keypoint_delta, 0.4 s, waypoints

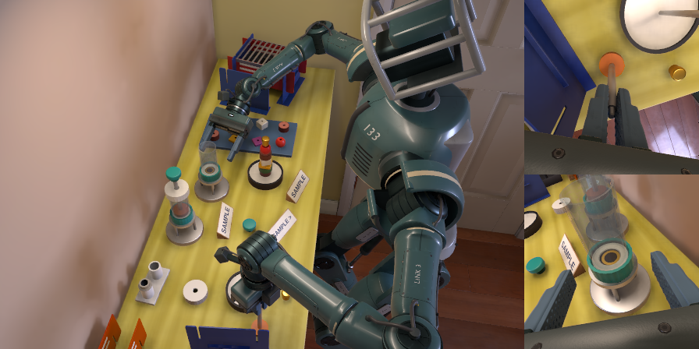R -128 968 960, -41 41 -81, -89 1 45, 78. L -8 961 491, 1 100 0, 70 0 71, 9. Base. Camera 1075, 0 74 67, 100 0 0

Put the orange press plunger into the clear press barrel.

R500500500 L498343507492499495505499506 B500500500
